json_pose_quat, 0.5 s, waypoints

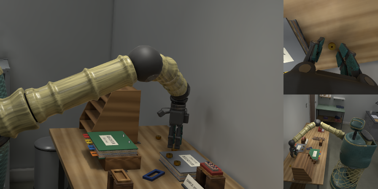R 894 -82 845, 0 0 -100, 70 72 0, 48. Base. Camera -252 -1543 1467, 54 81 -22, 84 -53 7
{"arm": {"position": [0.894, -0.082, 0.845], "rotation": [0.001, -0.376, -0.927, 0.000], "gripper": 0.048}, "base": [0.000, 0.000, 0.000]}

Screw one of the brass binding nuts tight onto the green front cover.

{"arm": {"position": [0.898, -0.080, 0.821]}}
